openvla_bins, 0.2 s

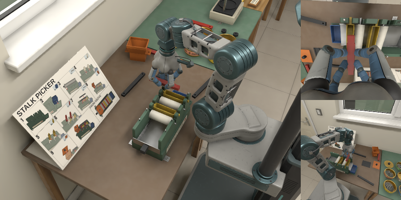R 60 -76 1296, -1 65 76, -95 24 -22, 30, tips 0 -24 156, 25 0 157, 0 25 156, -25 0 156. Camera 1115, 0 -66 -75

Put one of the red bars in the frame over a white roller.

141 150 116 128 132 132 24 128 128 128 128 128 128 128 128 128 128 128 128
